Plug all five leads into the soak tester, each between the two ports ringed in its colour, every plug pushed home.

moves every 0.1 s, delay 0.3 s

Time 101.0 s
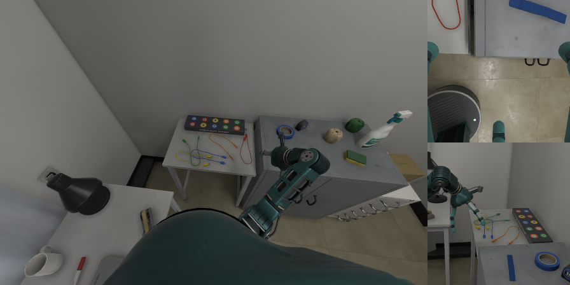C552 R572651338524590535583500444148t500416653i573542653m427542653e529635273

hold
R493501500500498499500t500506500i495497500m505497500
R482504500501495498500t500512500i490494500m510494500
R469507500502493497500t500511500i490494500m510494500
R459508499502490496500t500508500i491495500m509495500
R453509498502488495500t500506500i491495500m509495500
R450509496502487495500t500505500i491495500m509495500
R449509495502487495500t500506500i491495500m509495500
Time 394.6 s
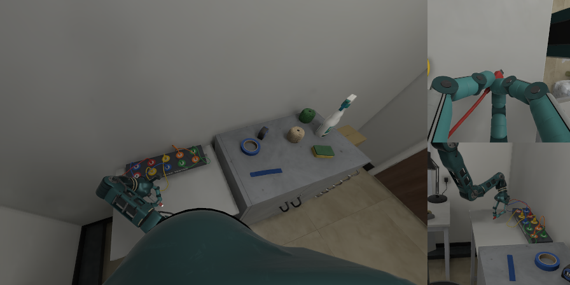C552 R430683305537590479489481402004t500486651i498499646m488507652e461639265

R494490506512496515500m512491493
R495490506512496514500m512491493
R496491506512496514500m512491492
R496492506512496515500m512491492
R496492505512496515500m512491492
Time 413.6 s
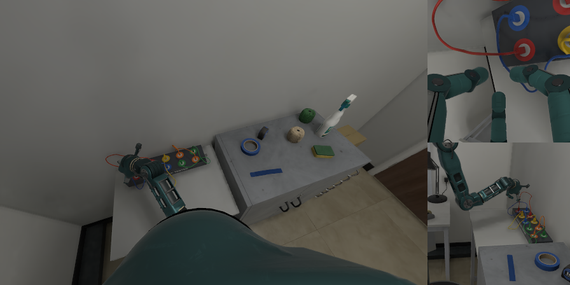C552 R395661331444580521569560460030t500477653i521512652m480512653e479645262

R495494466512493499500
R496496473509494499500
R496498480507496500500
R498499489
R499500496501499500500
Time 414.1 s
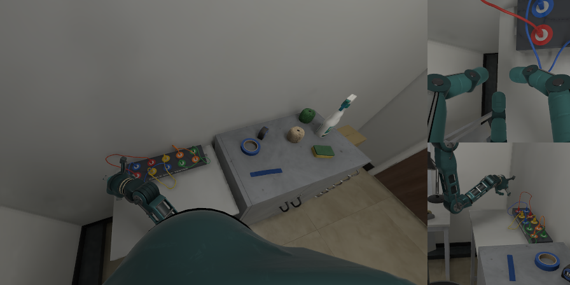C552 R393656313441574533574566484030t500477653i521512652m480512653e486648250

hold
hold
hold
hold
hold
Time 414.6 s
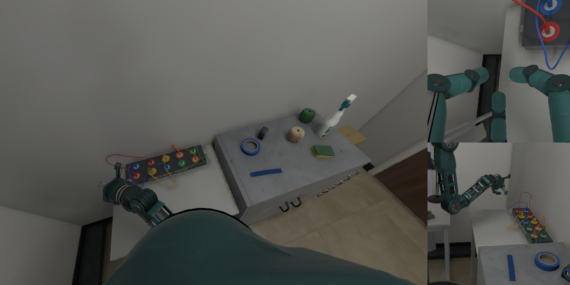C552 R392656310440572535574566488030t500477653i521512652m480512653e488648248

hold
hold
hold
hold
hold
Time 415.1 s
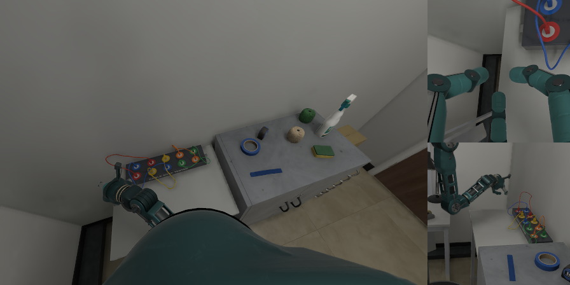C552 R392656310440572535574566488030t500477653i521512652m480512653e488648248

hold
hold
hold
hold
hold
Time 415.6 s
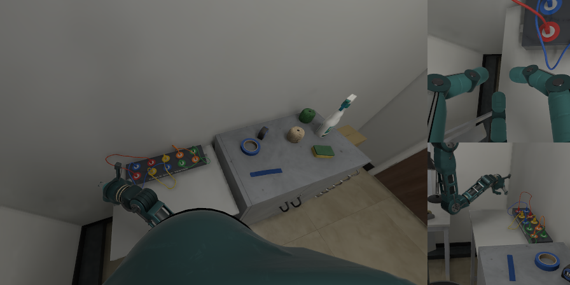C552 R392656310440572535574566488030t500477653i521512652m480512653e488648248

done
